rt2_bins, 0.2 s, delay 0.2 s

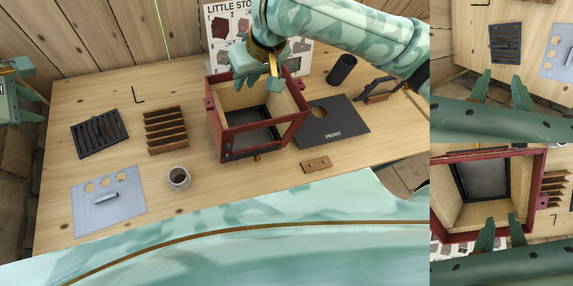R 420 -168 284, 21 8 -97, -15 99 5, 23. L 466 304 287, 37 2 -93, -93 3 -37, 35. Base. Head -14 64. Camera 107 -15 654, 43 -11 -90, -25 -97 0

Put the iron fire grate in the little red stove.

0 139 94 129 109 129 166 201 139 127 103 139 138 84 173 128 128 128 128 128
